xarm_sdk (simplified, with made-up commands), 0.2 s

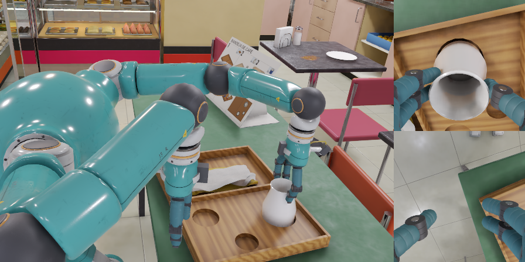R 343 -270 995, 0 2 -100, 1 100 2, 52, tips 0 -35 146, 12 34 147, -12 34 146. L 592 -11 909, -4 2 -100, 13 -99 -3, 48, tips 0 34 145, 12 -29 146, -12 -33 147. Base. Camera 373 -799 1466, -1 88 -47, 100 5 6
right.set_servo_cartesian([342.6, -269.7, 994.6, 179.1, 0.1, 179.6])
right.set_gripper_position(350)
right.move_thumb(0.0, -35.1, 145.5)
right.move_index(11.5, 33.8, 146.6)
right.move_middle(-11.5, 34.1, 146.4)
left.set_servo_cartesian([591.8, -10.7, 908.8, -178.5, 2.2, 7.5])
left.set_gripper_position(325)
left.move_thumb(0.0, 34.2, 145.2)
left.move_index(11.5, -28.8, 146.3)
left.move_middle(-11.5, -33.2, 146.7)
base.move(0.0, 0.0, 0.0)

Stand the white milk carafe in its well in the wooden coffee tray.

right.set_gripper_position(352)
right.move_thumb(0.0, -34.9, 145.3)
right.move_index(11.5, 33.4, 146.6)
right.move_middle(-11.5, 34.4, 146.0)
left.set_servo_cartesian([591.8, -10.8, 904.8, -178.5, 2.2, 7.5])
left.set_gripper_position(223)
left.move_thumb(0.0, 20.3, 142.1)
left.move_index(11.5, -22.6, 145.2)
left.move_middle(-11.5, -20.1, 143.8)
base.move(-0.1, 0.1, 0.0)
